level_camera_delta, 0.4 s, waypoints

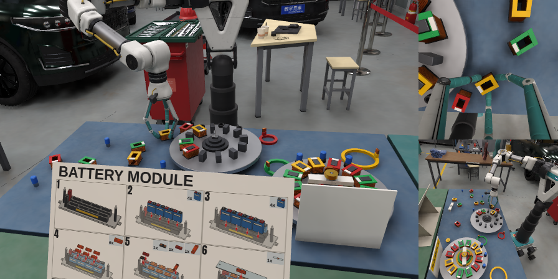R -185 555 1029, 0 100 0, -80 0 61, 37, tips 0 -25 199, 21 12 200, -22 13 200. Base. Camera 573, -2 49 87, 100 4 0

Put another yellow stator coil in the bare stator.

R500494501500500500483t500511498i490495497m511492496 B500500500
